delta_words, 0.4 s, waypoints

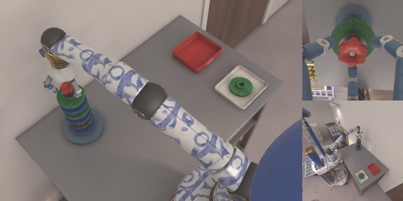R -320 943 674, -11 99 8, 94 8 33, 64, tips 0 -40 147, 35 20 146, -34 20 146. Base. Camera 1232, -3 84 54, 100 3 0

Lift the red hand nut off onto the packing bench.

R left 1 tipnear 4 cw 36 tipleft 3 open 1t500501500i500500500m499500500 B500500500
